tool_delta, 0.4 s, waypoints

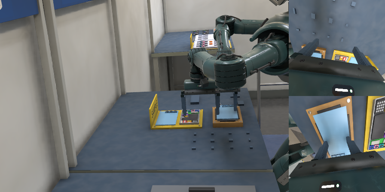R 292 544 1560, 0 100 0, -99 0 16, 58. L 168 495 1400, 0 100 0, -99 0 15, 110. Base. Camera 592, -2 29 96, 100 9 0

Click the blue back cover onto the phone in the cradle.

R500500521 B500500500
